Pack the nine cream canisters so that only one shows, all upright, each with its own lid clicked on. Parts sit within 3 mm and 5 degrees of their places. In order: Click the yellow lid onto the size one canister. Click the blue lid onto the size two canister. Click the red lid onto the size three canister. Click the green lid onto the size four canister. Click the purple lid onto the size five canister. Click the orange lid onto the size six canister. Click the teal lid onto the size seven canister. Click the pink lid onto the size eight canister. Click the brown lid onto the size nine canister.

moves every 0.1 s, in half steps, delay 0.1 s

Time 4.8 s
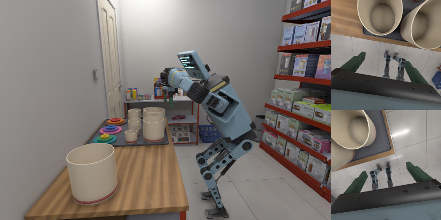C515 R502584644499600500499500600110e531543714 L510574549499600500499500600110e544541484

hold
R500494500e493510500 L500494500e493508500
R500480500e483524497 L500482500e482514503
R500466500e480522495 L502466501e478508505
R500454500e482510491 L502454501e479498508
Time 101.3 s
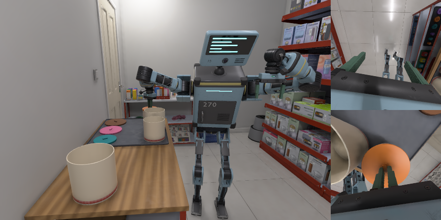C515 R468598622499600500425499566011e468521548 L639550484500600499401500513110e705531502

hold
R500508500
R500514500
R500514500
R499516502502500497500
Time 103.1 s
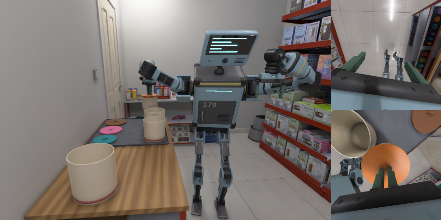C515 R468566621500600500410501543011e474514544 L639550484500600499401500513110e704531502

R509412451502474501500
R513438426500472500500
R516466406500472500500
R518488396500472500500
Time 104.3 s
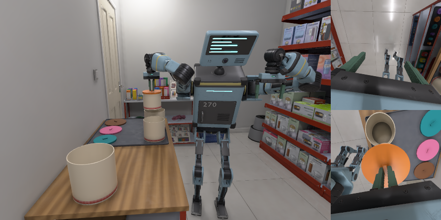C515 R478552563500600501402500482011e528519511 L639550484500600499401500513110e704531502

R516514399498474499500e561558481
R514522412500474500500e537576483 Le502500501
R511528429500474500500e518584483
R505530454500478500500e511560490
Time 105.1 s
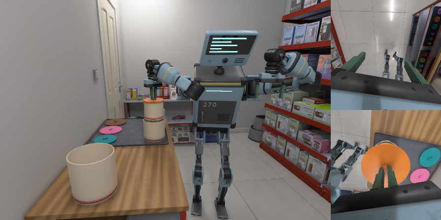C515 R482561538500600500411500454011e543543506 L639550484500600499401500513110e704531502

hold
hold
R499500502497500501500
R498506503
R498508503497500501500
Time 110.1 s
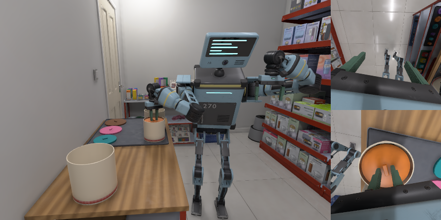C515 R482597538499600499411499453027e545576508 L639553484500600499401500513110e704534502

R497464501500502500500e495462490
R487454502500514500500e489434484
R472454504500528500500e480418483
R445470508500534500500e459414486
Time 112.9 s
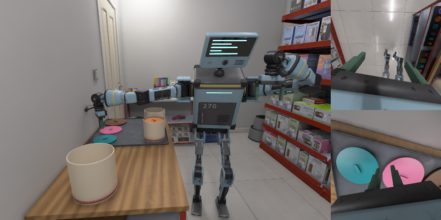C515 R386615552500600500449500586027e463558545 L639553484500600499401500513110e704534502

hold
R500500500 B501501500
B507505500
B517513500
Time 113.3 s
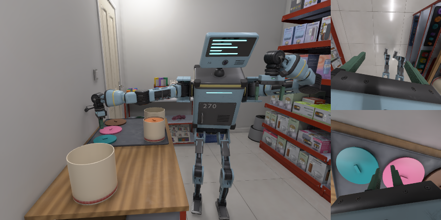C515 R386615552500600500449500586027e463558545 L639553483500600499401500513110e705534502

B528521500
B535526500
B537527500
B533524500
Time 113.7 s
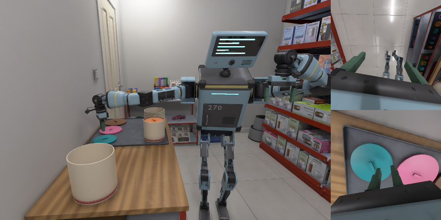C515 R394615538500600500448500586027e469558533 L647553469500600499401500513110e711534490

B523517500
B511508500
hold
hold
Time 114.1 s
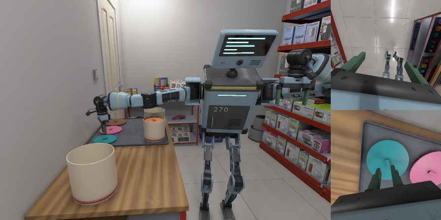C515 R399615528500600500448500586027e476558521 L652553459500600500401500513110e717534478

hold
hold
hold
hold
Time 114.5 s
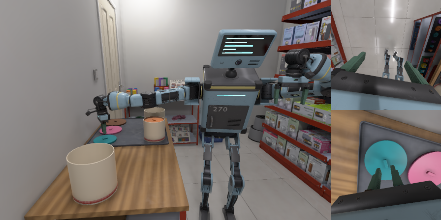C515 R399615529500600500448500586027e475558522 L652553460500600499401500513110e717534479

hold
hold
hold
R502526501500494500500
R501550503500490500500
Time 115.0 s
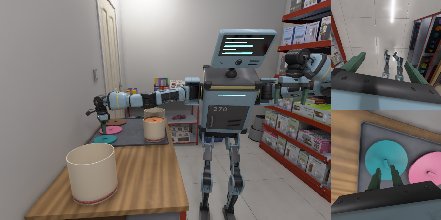C515 R399615529500600500448500586027e475558522 L652553460500600499401500513110e717534479

R500548504
R499532502
R500522500
R500514500
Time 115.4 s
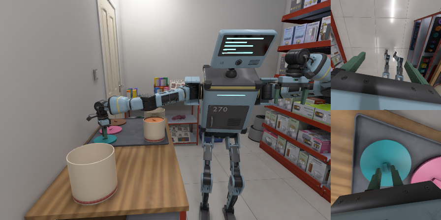C515 R399624530500600500445500583027e475562523 L652553460500600499401500513110e717534479

R500508500
hold
hold
hold
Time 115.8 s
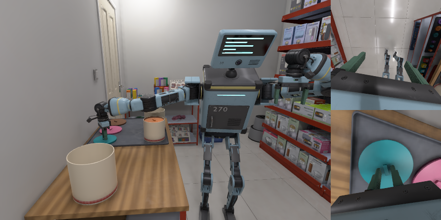C515 R399626530500600500445500583027e475564523 L652553460500600499401500513110e717534479

hold
hold
hold
R500500500500500500473
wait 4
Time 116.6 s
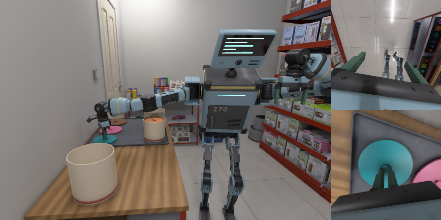C515 R399626530500600500445500583011e475564523 L652553460500600499401500513110e717534479

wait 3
R500478500500498500500
R503456499500494500500
R510432499500492500500
R521416501500490500500
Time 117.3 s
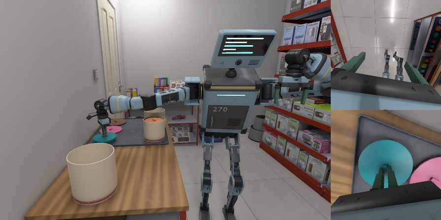C515 R399620530500600500442500582011e476561522 L652553460500600499401500513110e717534479

R539412501500490500500
R557420503501490498500
R575434504501490498500
R586446506501490498500
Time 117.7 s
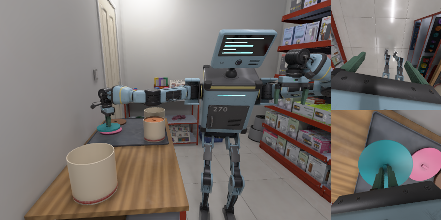C515 R407604530499600500437500578011e482552512 L652553460500600499401500513110e717534479

R593456506501490498500
R595462507501490498500
R596464505501488498500
R597466506502488497500
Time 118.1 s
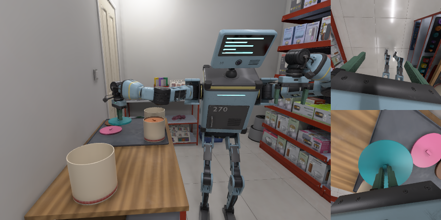C515 R426593531499600499431500573011e496548499 L652553460500600499401500513110e717534479

R597466506501490498500e565480463
R597466506501490498500e569464468
R596466508501490498500e572462472
R598468509502490497500
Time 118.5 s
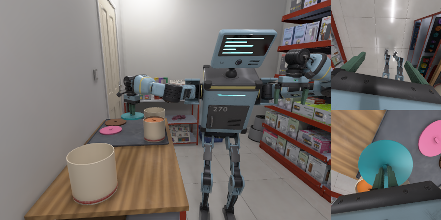C515 R450585533499600499425500566011e511542490 L652553460500600499401500513110e717534479

R599476507502490497500
R596488505501490498500
R580512505501488498500
R558534505501488498500
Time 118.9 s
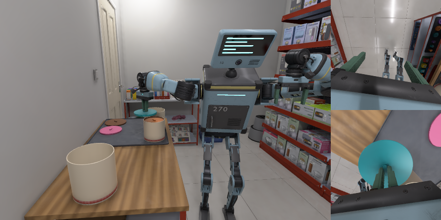C515 R470581534499600499420500560011e526539485 L652553460500600499401500513110e717534479

R530540505501492498500
R511534502501494498500
R502518501
R502506501
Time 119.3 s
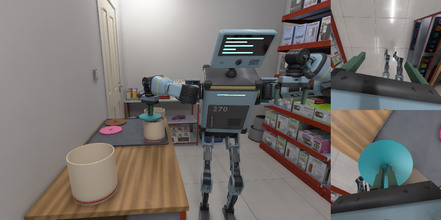C515 R476588535500600500417500555011e532543483 L652553460500600499401500513110e717534479

hold
hold
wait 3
R514504508
R525508516
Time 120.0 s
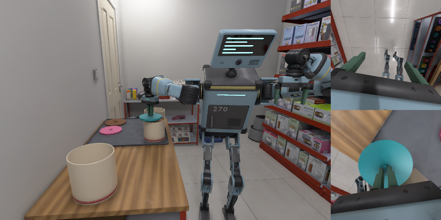C515 R476588535500600500417500555011e533544483 L652553460500600499401500513110e717534479

R524508518e507496500
R518508513
R510508506
R503508502
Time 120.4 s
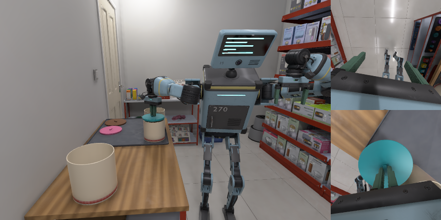C515 R481590538500600500417500555011e534544482 L652553460500600499401500513110e717534479

R500508500
R500508500
R500508500
R500508500
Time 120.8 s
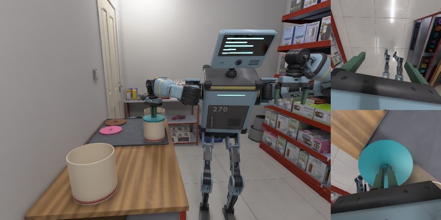C515 R482592538500600500417500555011e534545482 L652553460500600499401500513110e717534479

hold
R500502500
hold
hold
hold
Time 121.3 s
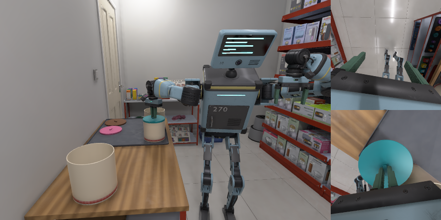C515 R482593538500600500417500555011e534546482 L652553460500600499401500513110e717534479

R500506500
R500514500
R500516500
R500518500
hold
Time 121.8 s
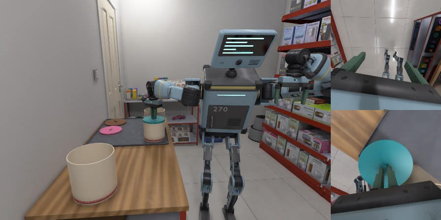C515 R482594538500600500417500555011e534547482 L652553460500600499401500513110e717534479

hold
R500494500
R500468500
R498428499
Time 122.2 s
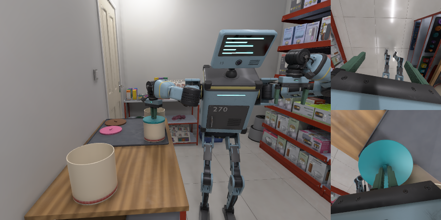C515 R482593538500600500417500555011e534547482 L652553460500600499401500513110e717534479

R501398498e504434509
R503386499e506428513 Le502500501
R500386500e507426516
R498388503e516410524
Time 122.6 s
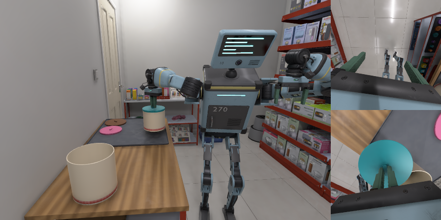C515 R482572538501600500416500555011e535535484 L652553460500600499401500513110e717534479

R498390511e514408530
R499402535e493422534
R497418562e471430539
R494446586e458434545
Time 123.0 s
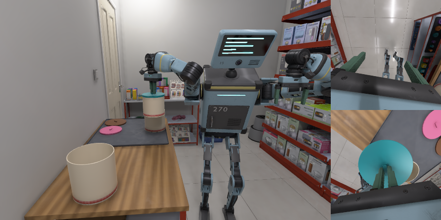C515 R481552542500600500416500555011e536517490 L652553460500600499401500513110e717534479

R493472599
R493488606e434456549
R493502606e431464551
R494516593e441468550
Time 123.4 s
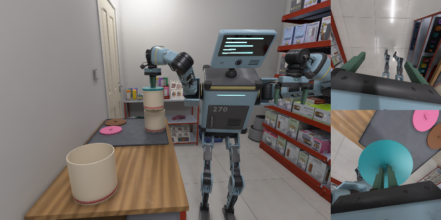C515 R480545565500600500416500555011e524504500 L652553460500600499401500513110e717534479

R498524576e444486541
R498526548
R499526525
R500516507
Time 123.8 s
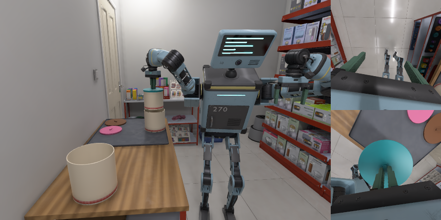C515 R479551579500600500416500555011e513501509 L652553461500600499401500513110e717534479

hold
hold
hold
hold
R502500508e489504503
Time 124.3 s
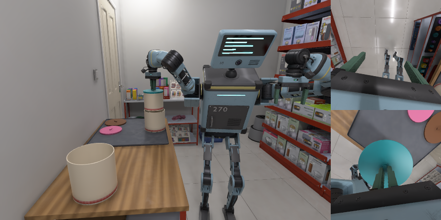C515 R479553580500600500416500555011e512501509 L652553460500600499401500513110e717534479

R506502518e480508506
R505504519e477510507
R503502514e481510505
R503502507
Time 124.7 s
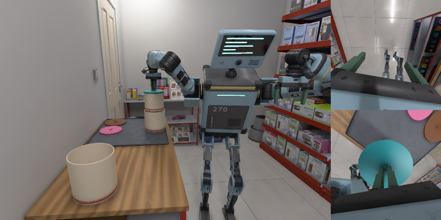C515 R480554583500600500416500555011e508503510 L652553460500600499401500513110e717534479

R502504501
R502522501
R502544501
R500560500
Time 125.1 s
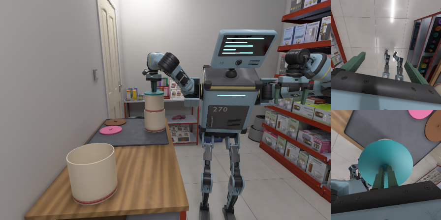C515 R480558584500600500416500555011e506504511 L652553460500600499401500513110e717534479

R500570500
R500574500
R502572501
R502564501e483510504
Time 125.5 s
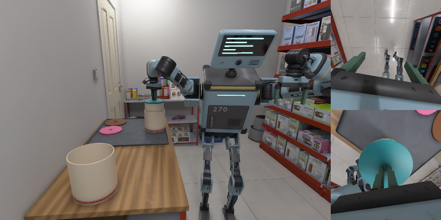C515 R480572584500600500416500555011e502509510 L652553460500600499401500513110e717534479

R503554499e485508505
R503538499e488508504
R500524500e492504505
R500510500
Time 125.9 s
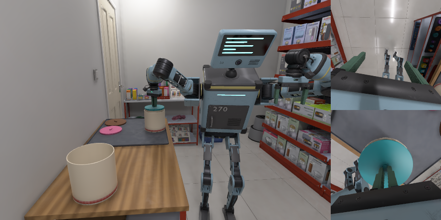C515 R480586584500600500416500555011e498511511 L652553460500600499401500513110e717533479

hold
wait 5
R501498498
R501502498
R501514498
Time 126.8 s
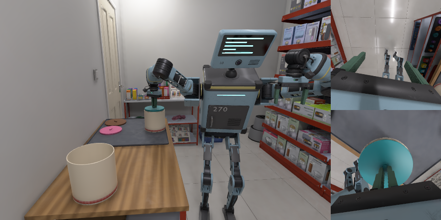C515 R480587583500600500416500555011e498511511 L652553460500600499401500513110e717534479

R500524500
R500526500
R500520500
R502510501
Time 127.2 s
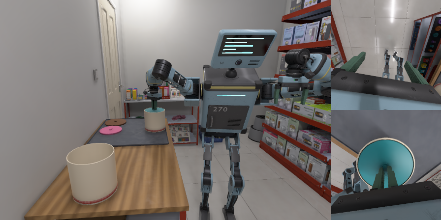C515 R480592583500600500416500555011e496513512 L652553460500600499401500513110e717534479

hold
hold
hold
hold
R500502500500500500516
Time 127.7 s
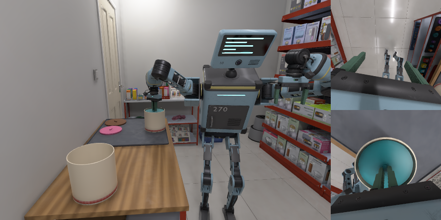C515 R480594583499600500417500555011e496513512 L652553460500600499401500513110e717534479

hold
hold
hold
hold
hold
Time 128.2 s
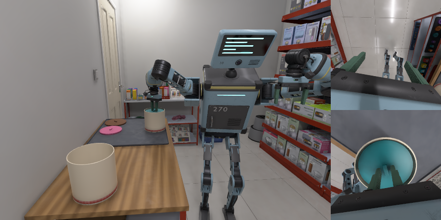C515 R480594583499600500417500555027e495513512 L652553460500600499401500513110e717534479

R501478498
R497454498
R480444497500496500500
R458450495501490498500
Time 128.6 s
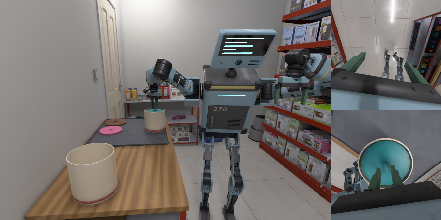C515 R479587583499600500416500555027e497512511 L652553460500600499401500513110e717534479

R430474492501488498500
R408500490500488500500e479506515
R399520489500488500500e469510523
R397528488500488500500
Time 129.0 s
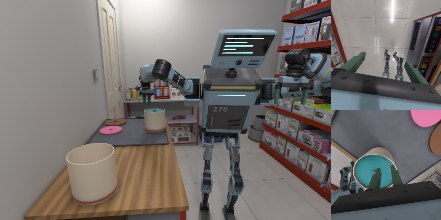C515 R463583581500600500412500547027e496513512 L652553460500600499401500513110e717534479

R397532488499488502500
R399534489499488502500
R399534489499488502500
R398534486499488502500
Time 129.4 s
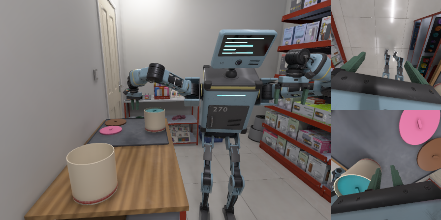C515 R441590579501600500408501539027e487518518 L652553460500600499401500513110e717534479

R400534487501490503500
R399536489501490503500
R399536489499488502500
R400540490500488500500
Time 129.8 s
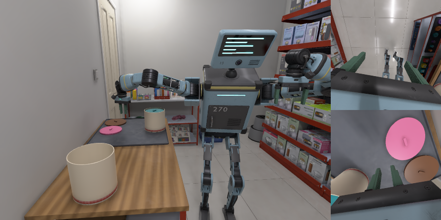C515 R419597576500600500405500531027e478526526 L652553460500600499401500513110e717534479

R405548490499488502500
R412558490499488502500
R433564494501488503500
R455566496501488503500
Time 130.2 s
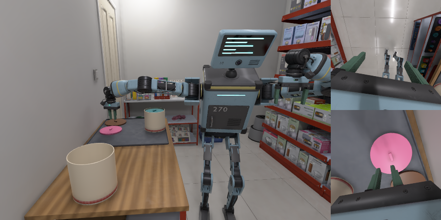C515 R400608574501600500403501522027e469537540 L652553460500600499401500513110e717534479

R476554497499492502500
R491538499499494502500
R497520501
hold
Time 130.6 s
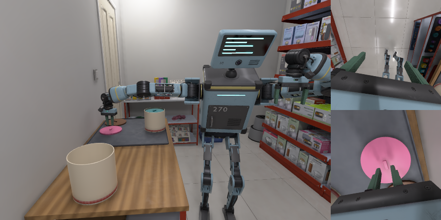C515 R396619573500600500401500517027e466546546 L652553460500600499401500513110e717534479

hold
hold
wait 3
R502516501500494500500
R503530499500488500500
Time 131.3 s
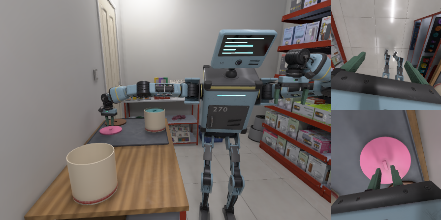C515 R395619573500600500401500516027e466546547 L652553460500600499401500513110e717534479

R502536501
R500534500
R500522500
hold
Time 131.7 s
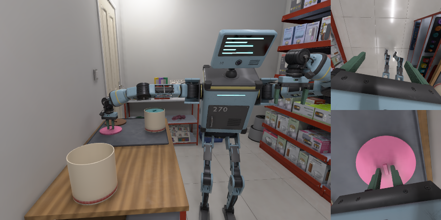C515 R396627573500600500401500511027e465549548 L652553460500600499401500513110e717534479

hold
R500500500
hold
hold
R500500500500500500473
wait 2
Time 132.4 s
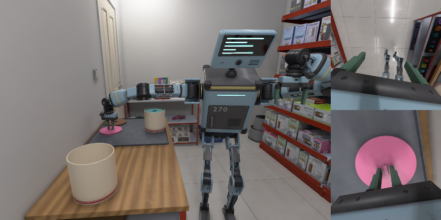C515 R396627573500600500401500511016e465549548 L652553460500600499401500513110e717534479

hold
hold
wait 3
R500478500500502500500
R500452500500504500500
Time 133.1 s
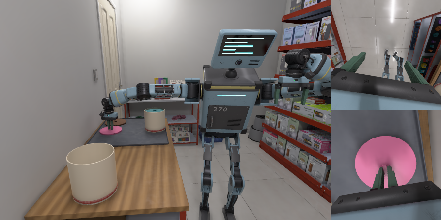C515 R396626573500600500401500512011e465549548 L652553460500600499401500513110e717534479

R499426497500508500500
R503408499500510500500e507454488
R516400501500510500500e510442480
R533402504500512500500
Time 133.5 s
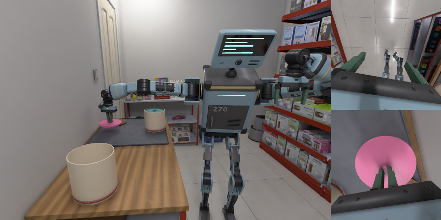C515 R396609573500600500402500517011e466542545 L652553460500600499401500513110e717533479

R555414506501512498500
R573428508501512498500
R588444510501512498500
R596458512501510498500
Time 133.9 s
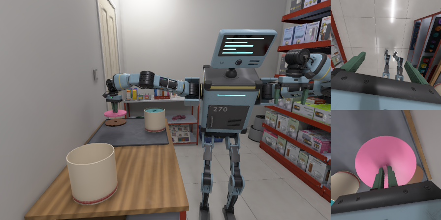C515 R409592575499600500404499526011e473529535 L652553460500600499401500513110e717533479

R600468513501510498500
R603472512499512497500
R605474513499512497500
R605474513501510498500e546470460
